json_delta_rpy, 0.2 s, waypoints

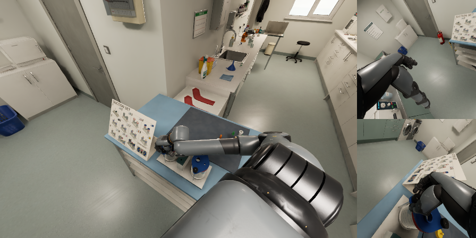R 481 -227 164, 0 -1 -100, 90 43 -1, 32, tips 17 22 124, 26 71 125, 6 71 125, -13 41 66. L 370 482 601, 0 0 -100, -100 0 0, 96, tips 17 13 122, 29 -106 123, 6 -107 125, -18 -107 121. Base. Head -38 45. Camera 113 -50 825, 56 -44 -71, -62 -79 0

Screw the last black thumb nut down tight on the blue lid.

{"right": {"position": {"x": 1.0, "y": -1.8, "z": 1.9}, "rotation": {"roll": 0.7, "pitch": 0.0, "yaw": 21.0}, "grip": 0.34, "thumb": {"thumb_x": 0.1, "thumb_y": 0.1, "thumb_z": 0.0}, "index": {"index_x": -0.3, "index_y": -0.1, "index_z": 0.0}, "middle": {"middle_x": 0.0, "middle_y": 0.1, "middle_z": 0.0}, "ring": {"ring_x": 0.0, "ring_y": -0.2, "ring_z": 1.4}}, "left": {"position": {"x": 0.7, "y": 0.2, "z": -0.3}, "rotation": {"roll": 0.0, "pitch": 0.1, "yaw": 0.0}}, "base": {"forward": -0.1, "left": 0.0, "turn_left": 0.0}, "head": {"pan": 0.1, "tilt": 0.0}}
